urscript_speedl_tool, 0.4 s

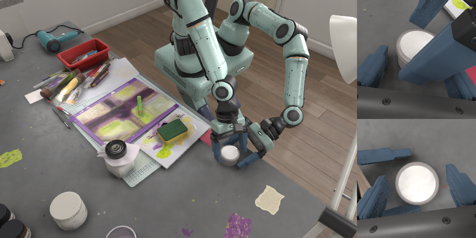R 162 732 548, 15 93 -34, -92 0 -39, 85. L 178 757 557, -83 43 -35, -39 1 92, 83. Camera 778, -1 72 69, 100 1 0

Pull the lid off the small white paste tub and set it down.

speedl(in_tool([0.000, 0.000, 0.001, 0.00, 0.00, 0.00]), a=5) # right
rq_move(42) # right
speedl(in_tool([0.000, 0.000, 0.000, 0.00, 0.00, 0.00]), a=5) # left
rq_move(65) # left
